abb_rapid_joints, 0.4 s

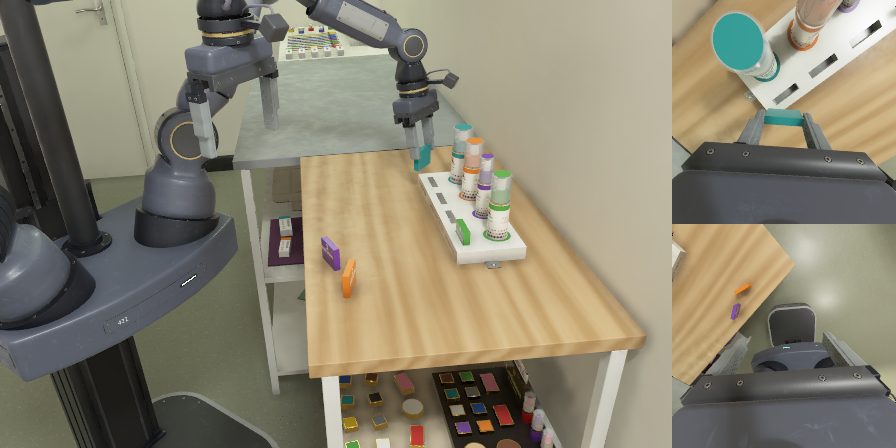R joints -48 30 1 74 -13 92 50, 373 56 309, 0 0 -100, 0 -100 0, 110. L joints 56 20 5 84 -7 54 -52, 357 599 98, 18 0 -98, -3 -100 0, 53. Torso joints 503. Base. Camera 920 -453 564, -54 69 -48, 81 59 -5
T_ROB_R: MoveAbsJ [-48.2,29.7,0.6,73.6,-13.4,92.0,50.1], vmax, fine, tool0;
T_ROB_R: g_MoveTo 110.0;
T_ROB_L: MoveAbsJ [56.4,20.2,5.5,83.6,-7.2,54.3,-52.0], vmax, fine, tool0;
T_ROB_L: g_MoveTo 52.7;
Set_torso [503.2];
Set_base [0.0,0.0,0.0];

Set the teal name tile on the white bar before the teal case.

T_ROB_L: MoveAbsJ [44.3,21.2,-3.4,84.7,-12.9,49.2,-6.1], vmax, fine, tool0;
T_ROB_L: g_MoveTo 42.9;
Set_base [0.1,-0.1,0.0];
